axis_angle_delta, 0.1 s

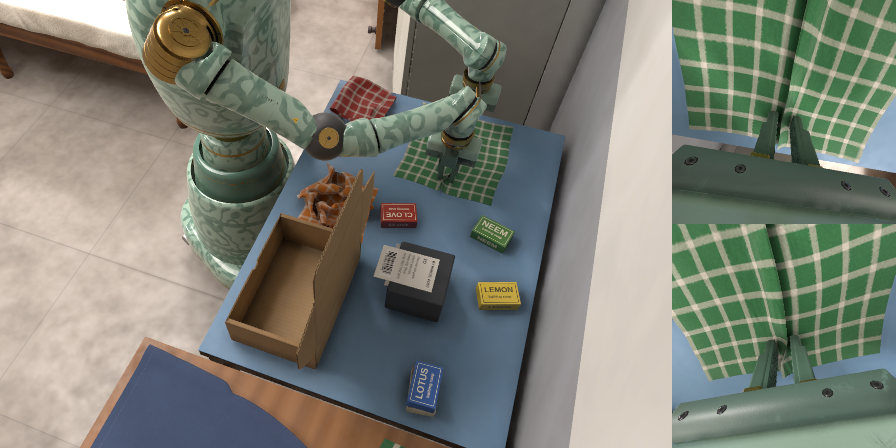R 590 -55 13, 0 -1 -100, 100 -1 0, 17. L 596 127 13, 0 -1 -100, -100 1 0, 17. Base. Camera 639 -946 1063, -19 53 -83, 94 34 0

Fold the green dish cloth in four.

right position: 0.0 0.0 -0.3; rotation: -0.32 0.95 0.00 0.5; gripper: 1.0
left position: 0.0 0.1 -0.4; rotation: 0.92 0.40 0.00 0.5; gripper: 1.0
base: 0.0 0.0 0.0
